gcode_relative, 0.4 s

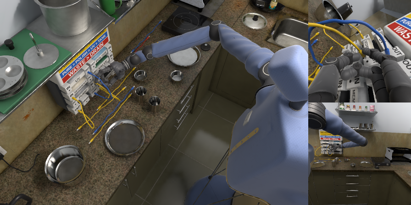R 968 -232 261, 60 78 -16, 51 -22 83, 0, tips 0 -7 169, 15 15 177, -15 -26 119. Base. Camera 367 595 1502, 16 -53 -83, -95 -30 0

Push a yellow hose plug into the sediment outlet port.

G91 G1 X12.0 Y-5.5 Z-1.6 A0.1 B0.1 C1.3 S0.0
